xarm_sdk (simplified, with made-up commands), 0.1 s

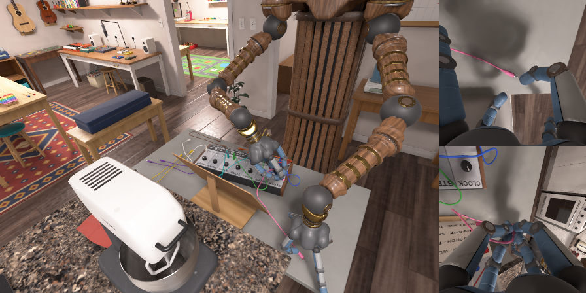R 689 82 221, -8 57 -82, 61 68 41, 4, tips 0 -12 177, 14 0 179, -1 12 178, -10 0 178. L 848 260 59, 0 0 -100, -67 74 0, 44, tips 0 32 163, 146 0 157, 0 -31 163, -144 0 160. Base. Camera 1343 325 879, -62 -51 -59, -58 81 -9
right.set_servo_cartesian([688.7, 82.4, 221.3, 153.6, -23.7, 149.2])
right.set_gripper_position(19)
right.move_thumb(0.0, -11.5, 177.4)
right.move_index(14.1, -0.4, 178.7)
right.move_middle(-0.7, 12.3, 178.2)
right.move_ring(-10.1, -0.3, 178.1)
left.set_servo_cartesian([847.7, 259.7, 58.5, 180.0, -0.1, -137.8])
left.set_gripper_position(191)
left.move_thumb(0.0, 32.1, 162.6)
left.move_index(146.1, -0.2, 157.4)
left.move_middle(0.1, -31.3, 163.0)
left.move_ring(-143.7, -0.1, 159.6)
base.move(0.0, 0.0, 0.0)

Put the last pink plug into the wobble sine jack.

right.set_servo_cartesian([688.9, 82.0, 221.2, 153.6, -23.7, 149.2])
right.set_gripper_position(0)
right.move_thumb(0.0, 15.4, 157.4)
right.move_index(-29.9, 1.6, 142.7)
right.move_middle(3.3, -28.7, 145.2)
right.move_ring(30.9, 0.7, 142.1)
left.set_servo_cartesian([847.6, 259.4, 58.1, 180.0, 0.0, -137.6])
left.move_thumb(0.0, 32.2, 162.5)
left.move_index(146.5, -0.2, 157.7)
left.move_middle(0.1, -29.9, 162.9)
left.move_ring(-146.8, -0.1, 156.7)
base.move(0.2, 0.0, 0.0)
